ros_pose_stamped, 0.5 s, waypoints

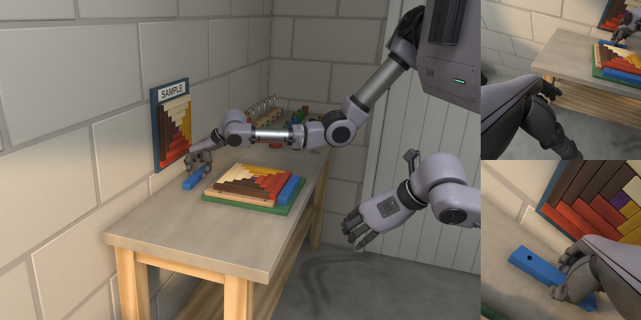R 651 -380 864, 10 -4 -99, 92 -38 10, 29, tips 15 24 125, 22 67 126, 5 68 125, -11 40 66, -27 38 59. L 236 68 930, -19 -63 -75, -96 -5 28, 96, tips 15 12 123, 26 -105 124, 5 -106 125, -16 -106 122, -40 -102 103. Base. Camera 609 859 1387, -8 -93 -36, -100 7 2
right_pose: {position: {x: 0.6505, y: -0.3804, z: 0.8644}, orientation: {x: 0.831, y: 0.554, z: 0.029, w: 0.043}}
right_gripper: {position: 0.0286}
right_thumb: {thumb_x: 0.0149, thumb_y: 0.0243, thumb_z: 0.1247}
right_index: {index_x: 0.0223, index_y: 0.0673, index_z: 0.1259}
right_middle: {middle_x: 0.0050, middle_y: 0.0684, middle_z: 0.1252}
right_ring: {ring_x: -0.0113, ring_y: 0.0399, ring_z: 0.0657}
right_little: {little_x: -0.0270, little_y: 0.0375, little_z: 0.0594}
left_pose: {position: {x: 0.2364, y: 0.0682, z: 0.9296}, orientation: {x: 0.712, y: -0.607, z: 0.144, w: 0.323}}
left_gripper: {position: 0.0960}
left_thumb: {thumb_x: 0.0150, thumb_y: 0.0120, thumb_z: 0.1231}
left_index: {index_x: 0.0259, index_y: -0.1054, index_z: 0.1244}
left_middle: {middle_x: 0.0050, middle_y: -0.1062, middle_z: 0.1253}
left_ring: {ring_x: -0.0161, ring_y: -0.1063, ring_z: 0.1217}
left_little: {little_x: -0.0397, little_y: -0.1020, little_z: 0.1032}
base: {forward: 0.0000, left: 0.0000, turn_left: 0.000}

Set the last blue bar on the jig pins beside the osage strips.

right_pose: {position: {x: 0.6505, y: -0.3802, z: 0.8646}, orientation: {x: 0.831, y: 0.554, z: 0.030, w: 0.043}}
right_gripper: {position: 0.0091}
right_thumb: {thumb_x: 0.0157, thumb_y: 0.0400, thumb_z: 0.1206}
right_index: {index_x: 0.0211, index_y: 0.0565, index_z: 0.1235}
right_middle: {middle_x: 0.0050, middle_y: 0.0605, middle_z: 0.1230}
right_ring: {ring_x: -0.0113, ring_y: 0.0399, ring_z: 0.0632}
right_little: {little_x: -0.0270, little_y: 0.0375, little_z: 0.0574}
